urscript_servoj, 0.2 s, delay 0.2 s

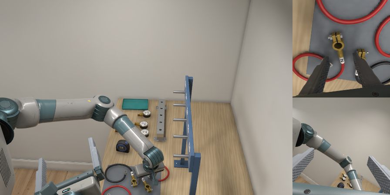R joints 57 27 -5 126 -55 76 -23, 392 -84 630, -24 97 -7, 93 25 28, 128. L joints 66 37 -87 86 -116 97 -19, 606 333 37, -12 34 -93, -94 -34 0, 56. Torso joints 753. Base. Camera 584 -683 1223, 2 82 -57, 100 -2 0
servoj([0.9994, 0.4791, -0.0822, 2.1990, -0.9660, 1.3214, -0.3941]) # right
rq_move(0) # right
servoj([1.1587, 0.6543, -1.5267, 1.5001, -2.0169, 1.6940, -0.3385]) # left
rq_move(144) # left
set_torso([0.753])
set_base([0.000, 0.000, 0.0000])

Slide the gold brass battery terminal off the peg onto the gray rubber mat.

servoj([0.9999, 0.4790, -0.0826, 2.1997, -0.9665, 1.3208, -0.3933]) # right
servoj([1.1779, 0.8778, -1.3894, 1.8057, -1.8816, 1.6210, -0.3091]) # left
rq_move(37) # left
set_base([0.000, 0.000, -0.0001])
